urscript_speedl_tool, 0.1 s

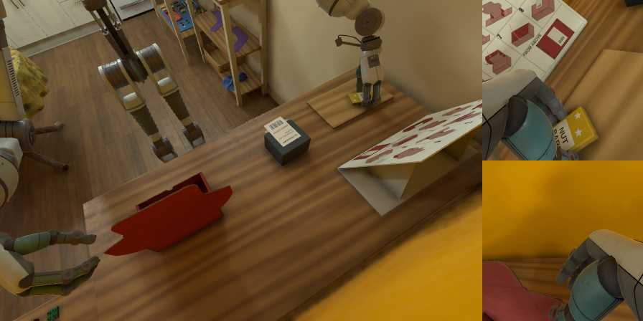R -394 471 74, 63 70 33, 46 1 -89, 34, tips 21 31 153, 30 85 154, 5 85 155. L 413 656 666, 16 99 0, -8 1 100, 50, tips 21 -21 153, 30 -91 155, 6 -92 154. Base. Camera 688, -10 85 52, 99 11 0

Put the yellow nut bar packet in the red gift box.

speedl(in_tool([0.000, 0.000, 0.000, 0.00, 0.00, 0.00]), a=5) # right
rq_move(183) # right
set_thumb([0.000, 0.000, 0.000]) # right
set_index([0.000, 0.000, 0.000]) # right
set_middle([0.000, 0.000, 0.000]) # right
speedl(in_tool([-0.021, -0.004, -0.126, 0.00, 0.00, 0.00]), a=5) # left
rq_move(179) # left
set_thumb([0.000, 0.000, 0.000]) # left
set_index([0.000, 0.000, 0.000]) # left
set_middle([0.000, 0.000, 0.000]) # left
set_base([0.000, 0.000, 0.00])
